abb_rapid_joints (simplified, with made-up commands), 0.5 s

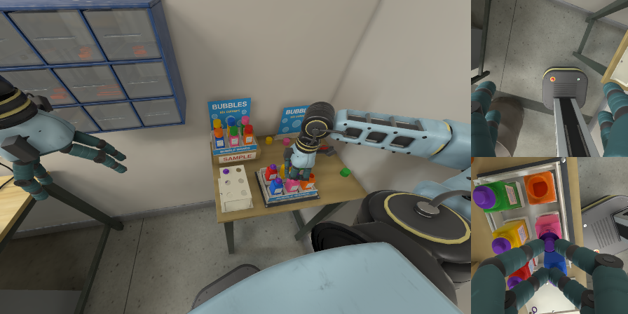R joints 72 101 -76 138 -91 85 64, 306 -352 131, 0 -1 -100, -89 45 0, 8, tips 19 -12 130, 19 12 130, -19 5 130, -19 -7 131. L joints 119 44 -94 105 -66 100 -27, 423 153 316, 0 0 -100, 0 -100 0, 112, tips 19 66 131, 19 -66 131, -19 -66 131, -19 66 131. Torso joints 659. Base. Camera 122 -37 576, 58 -30 -76, -46 -89 0
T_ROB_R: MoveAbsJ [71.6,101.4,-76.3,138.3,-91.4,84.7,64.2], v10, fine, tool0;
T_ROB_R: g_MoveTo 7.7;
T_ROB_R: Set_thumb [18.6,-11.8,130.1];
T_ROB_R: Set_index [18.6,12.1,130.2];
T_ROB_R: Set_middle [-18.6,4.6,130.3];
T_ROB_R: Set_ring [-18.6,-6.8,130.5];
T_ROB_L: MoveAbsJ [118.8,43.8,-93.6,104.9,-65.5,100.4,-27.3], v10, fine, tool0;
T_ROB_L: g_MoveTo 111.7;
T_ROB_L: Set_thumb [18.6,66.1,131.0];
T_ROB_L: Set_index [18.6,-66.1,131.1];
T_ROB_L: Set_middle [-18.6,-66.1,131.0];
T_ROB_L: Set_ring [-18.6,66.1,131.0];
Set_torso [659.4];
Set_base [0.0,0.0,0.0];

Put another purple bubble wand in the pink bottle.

T_ROB_R: MoveAbsJ [69.9,101.2,-77.8,138.1,-93.7,82.3,64.5], v30, fine, tool0;
T_ROB_R: g_MoveTo 0.0;
T_ROB_R: Set_thumb [18.6,-4.7,127.5];
T_ROB_R: Set_index [18.6,0.3,125.1];
T_ROB_R: Set_middle [-18.6,-6.9,124.4];
T_ROB_R: Set_ring [-18.6,5.3,124.8];
Set_base [0.0,0.1,0.0];
